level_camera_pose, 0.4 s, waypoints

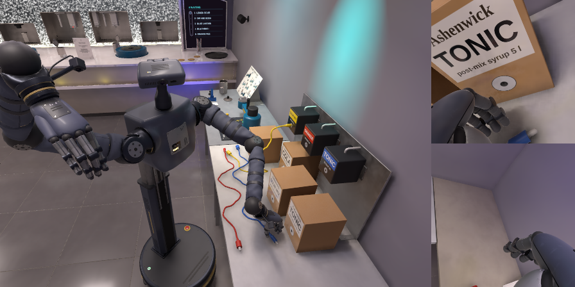R -284 325 425, 0 100 0, 82 0 -58, 96, tips 15 -12 123, 21 106 124, 4 106 125, -13 107 122, -28 104 102. L 266 970 700, 4 99 -11, -90 -1 -43, 38, tips 15 -20 125, 21 -73 125, 4 -74 126, -12 -74 121, -27 -76 109. Base. Camera 1015, 0 56 83, 100 0 0
R429581356500600500582500442096t500500500i500500500m500500500r500500500l500500500 L566742425504599489410499457038t500500500i500500500m500500500r500500500l500500500 B500500500

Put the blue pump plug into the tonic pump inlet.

L568748423504599489410499457026t500492499i500505500m500504499r500507500l500507500
